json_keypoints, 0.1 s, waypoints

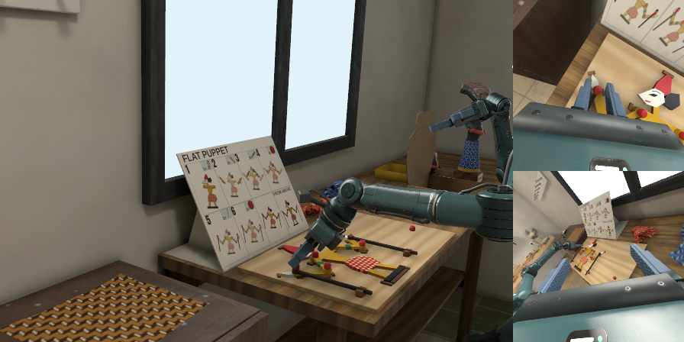R 348 -213 319, 68 67 -29, 55 -73 -40, 110. L 577 435 53, 59 9 -80, 14 -99 0, 26. Base. Camera 194 1544 514, 39 -89 -22, -91 -41 4
{"right": {"points": [266.0, -293.9, 353.6, 311.7, -165.5, 345.3, 383.8, -260.4, 293.3]}, "left": {"points": [506.2, 425.2, 149.9, 579.8, 412.8, 53.2, 573.5, 458.1, 53.5]}, "base": [0.0, 0.0, 0.000]}

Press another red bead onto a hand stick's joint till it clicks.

{"right": {"points": [266.1, -294.0, 353.5, 311.7, -165.7, 345.2, 383.9, -260.5, 293.3]}, "left": {"points": [512.3, 426.2, 159.7, 580.9, 413.3, 59.4, 574.6, 458.5, 59.7]}, "base": [-0.5, 0.2, 0.000]}
